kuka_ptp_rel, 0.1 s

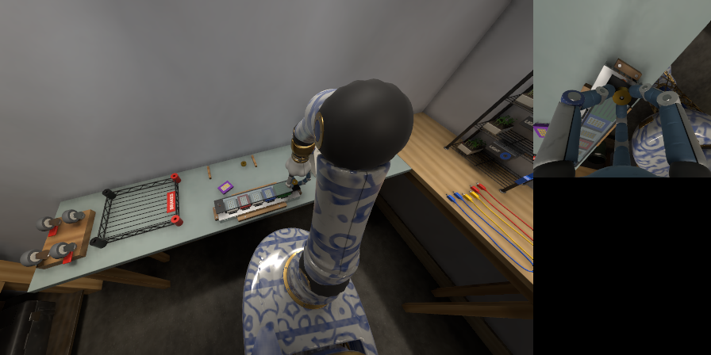R joints -17 11 -24 128 7 42 156, 395 -32 76, 0 0 -100, -98 -21 0, 23, tips 0 -20 146, 16 10 146, -17 8 146. Torso joints 519. Base. Camera 12 140 673, 57 -9 -81, -15 -99 0

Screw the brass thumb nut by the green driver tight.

PTP_REL {A1 0.62, A2 -0.03, A3 0.70, A4 -0.03, A5 -0.20, A6 -0.01, A7 -4.38}
GRIP(24.0)
SET_thumb({thumb_x 0.0, thumb_y -1.1, thumb_z -1.0})
SET_index({index_x 0.2, index_y 1.1, index_z 0.1})
SET_middle({middle_x -2.1, middle_y 1.1, middle_z 0.1})
